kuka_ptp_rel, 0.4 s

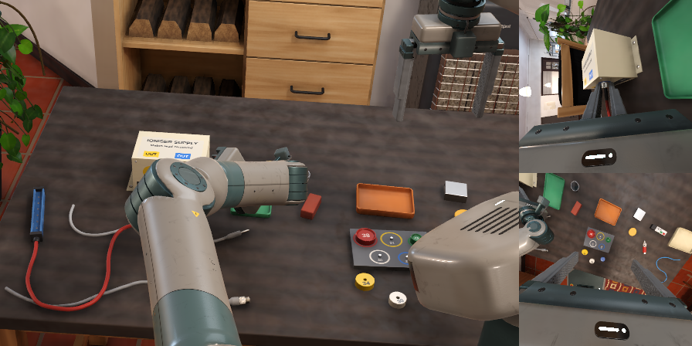R joints 120 24 -106 67 -63 98 -139, 700 -173 313, 0 0 -100, 0 -100 0, 128. L joints 93 8 -123 64 42 -85 43, 883 240 60, 64 66 -40, -7 -47 -88, 17. Torso joints 594. Camera -367 334 1015, 79 -16 -60, -16 -99 5

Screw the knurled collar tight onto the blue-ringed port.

R: PTP_REL {A1 -0.02, A2 0.04, A3 -0.01, A4 -0.02, A5 -0.01, A6 -0.01, A7 -0.05}
L: PTP_REL {A1 -0.08, A2 -0.19, A3 0.10, A4 -0.46, A5 0.25, A6 -0.06, A7 -0.49}
L: GRIP(36.3)
